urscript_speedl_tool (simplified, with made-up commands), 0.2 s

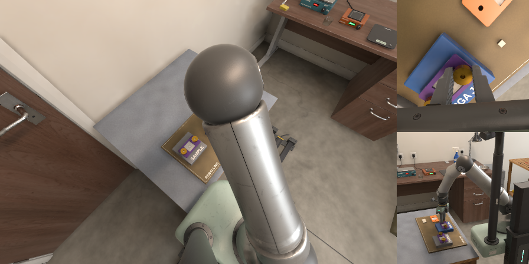R 129 658 378, 0 100 0, 99 0 11, 25. Base. Camera 722, 0 90 44, 100 0 0

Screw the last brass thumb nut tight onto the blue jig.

speedl(in_tool([0.000, 0.000, 0.000, 0.00, 0.00, 0.02]), a=5)
rq_move(163)
set_base([0.000, 0.000, 0.00])
